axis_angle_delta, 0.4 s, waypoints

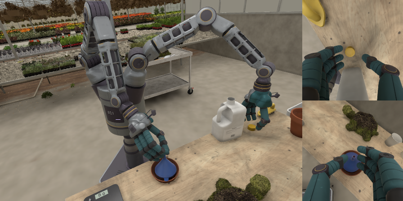R 459 473 133, 24 71 -66, 96 -11 24, 34, tips 0 -32 232, 37 29 234, 0 30 235, -37 29 234. L 19 955 68, 1 0 -100, 91 42 1, 70, tips 0 51 232, 37 -48 234, 0 -48 234, -37 -48 234. Camera 1056 691 784, -81 -34 -49, -33 94 -10

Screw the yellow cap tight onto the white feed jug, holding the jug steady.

right position: -0.2 -0.6 2.2; gripper: 6.9; thumb: 0.0 -2.1 0.0; index: 0.0 2.0 0.0; middle: 0.0 1.9 0.0; ring: 0.0 2.0 0.0
left position: -1.1 -0.3 -1.2; gripper: 6.5; thumb: 0.0 -0.3 0.0; index: 0.0 0.2 0.0; middle: 0.0 0.2 0.0; ring: 0.0 0.2 0.0
